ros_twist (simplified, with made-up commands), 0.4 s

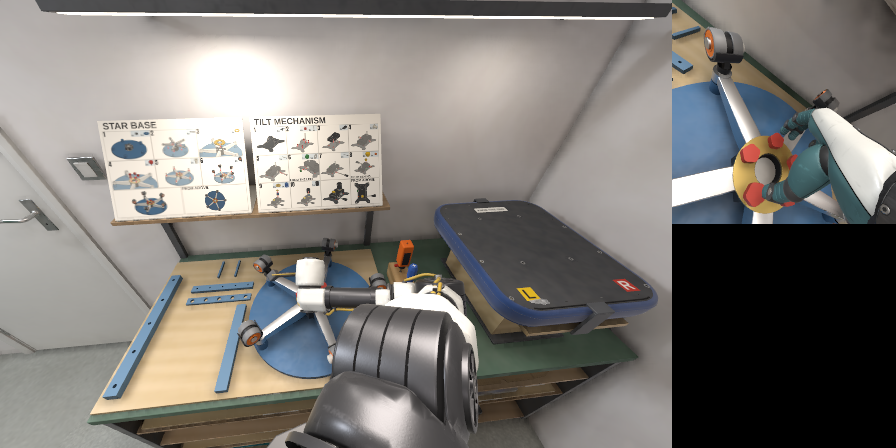R 325 -512 146, 1 -1 -100, 50 -87 1, 74, tips 15 2 125, 24 91 126, 6 91 125, -10 40 66, -21 39 59. Base. Head -65 38. Camera 26 -84 813, 33 -72 -61, -91 -42 0

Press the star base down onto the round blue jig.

twist: {linear: {x: 0.000, y: 0.004, z: -0.001}, angular: {x: 0.00, y: 0.00, z: 0.00}}
gripper: {position: 0.074}
thumb: {thumb_x: 0.000, thumb_y: 0.000, thumb_z: 0.000}
index: {index_x: 0.000, index_y: 0.000, index_z: 0.000}
middle: {middle_x: 0.000, middle_y: 0.000, middle_z: 0.000}
ring: {ring_x: 0.000, ring_y: 0.000, ring_z: 0.000}
little: {little_x: 0.000, little_y: 0.000, little_z: 0.000}
cmd_vel: {linear: {x: 0.000, y: 0.000}, angular: {z: 0.000}}
head: {pan: 0.00, tilt: 0.00}
